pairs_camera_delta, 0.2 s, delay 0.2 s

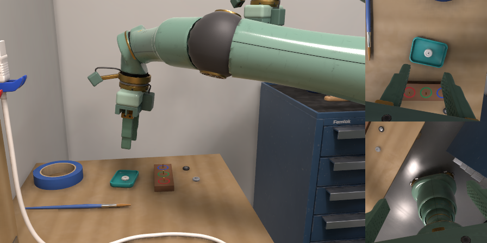R 186 -148 861, 0 96 29, 61 -23 76, 110. L -121 40 827, -13 94 32, 11 -30 95, 45. Camera 387, 0 -96 -29

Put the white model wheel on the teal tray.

done
